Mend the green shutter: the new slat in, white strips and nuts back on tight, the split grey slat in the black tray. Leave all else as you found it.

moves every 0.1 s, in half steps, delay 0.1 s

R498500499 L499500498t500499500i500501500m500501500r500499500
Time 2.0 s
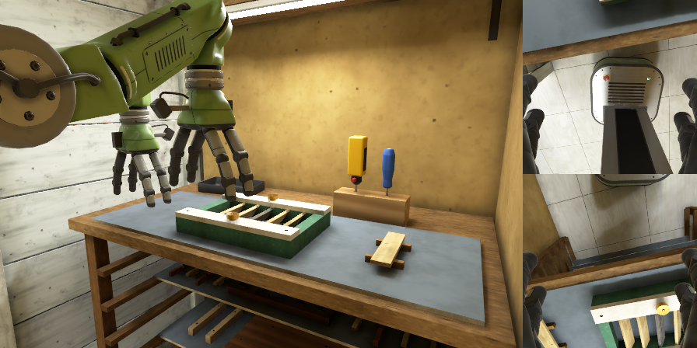C511 R478531387500600500426500568126t518426647i518574647m482574647r482426647e444496324 L435546428500600500574500432126t518574647i518426647m482426647r482574647e370500389

R496504501500512500500t500506500i500494500m500494500r500506500 L515500502500504500500t500494500i500506500m500506500r500494500
R493510506500530500500t500512500i500489500m500489500r500511500 L538500508500512500500t500488500i500512500m500512500r500488500
R493516512500550500500t500511500i500489500m500489500r500511500 L566500513500518500500t500489500i500512500m500512500r500488500
R490524517500570500500t500509499i500490499m500490499r500511499 L588500517500524500500t500491500i500511500m500511500r500489500
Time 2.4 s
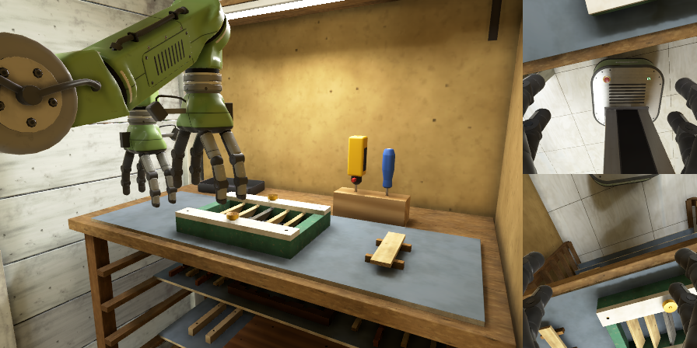C511 R477533388500600500437500578114t518435647i518565647m482565647r482435647e444498324 L440546430500600500570500428114t518565647i518435647m482435647r482565647e374500391

R487528520500582500500t500506500i500489500m500489500r500511500 L601500520500528500500t500494500i500511500m500511500r500489500
R486528523500586500500t500505500i500489500m500489500r500511500 L605500521501530498500t500495500i500511500m500511500r500489500
R485528521502588499500t500506500i500488500m500488500r500512500e503524512 L605500521501530498500t500495500i500511500m500511500r500489500e547494520
R483528521502590499500t500507500i500489500m500489500r500511500e501512502 L603500519501530498500t500493500i500511500m500511500r500489500e591482535
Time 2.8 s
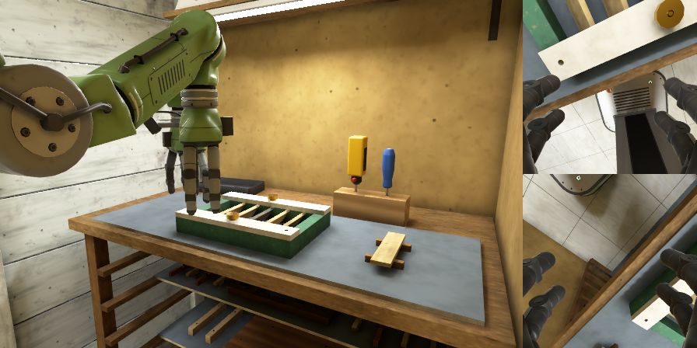C511 R475539393500600499493501600093t518443647i518552647m482552647r482448647e445503327 L462547434499600500553500415092t518556647i518448647m482448647r482552647e392498400

R483528519502588499500t500508500i500489500m500489500r500511500 L603498519499530498500t500492500i500511500m500511500r500489500
R484526519500584500500t500508500i500488500m500488500r500512500e503514510 L603498521499530498500t500491500i500512500m500512500r500488500
R488524518501572502500t500508500i500488500m500488500r500512500 L590500519499526498500t500491500i500512500m500512500r500488500
R489518513502556501500t500509500i500488500m500488500r500512500e501506504 L570498514501520496500t500491500i500512500m500512500r500488500
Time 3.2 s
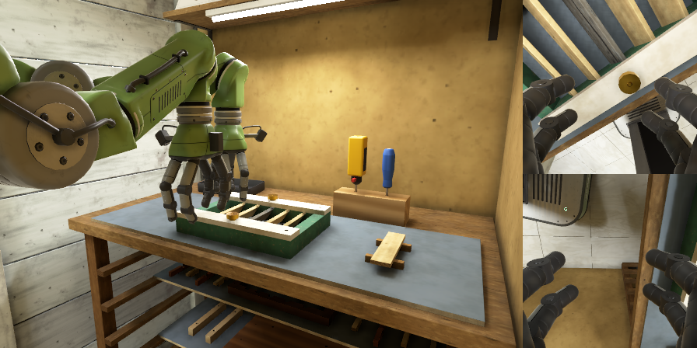C511 R472545397500600499553501585069t518453647i518539647m482539647r482462647e445506329 L484547438498600500534500406069t518547647i518462647m482462647r482538647e412492407

R491510507502534499500t500509500i500488500m500488500r500512500 L543498507501512496500t500492500i500512500m500512500r500488500
R494502500502514499500t500511500i500488500m500488500r500512500 Lt500490500i500513500m500513500r500487500
Rt500512500i500488500m500488500r500512500 Lt500488500i500512500m500512500r500488500
R498498499500500500500t500512500i500494500m500494500r500506500 Lt500488500i500506500m500506500r500494500
